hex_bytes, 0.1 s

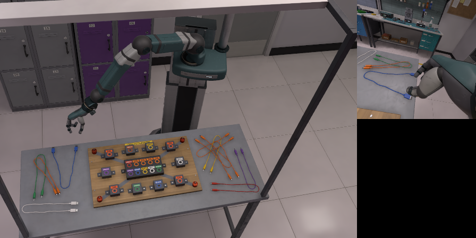R -390 1687 1260, -1 88 -47, -100 1 2, 20, tips 15 22 124, 15 71 125, 6 43 74. Base. Camera 1846, 8 77 63, 100 -10 0

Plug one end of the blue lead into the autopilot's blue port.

7FD80380F800800800C9C800800800800800800800800800800800800
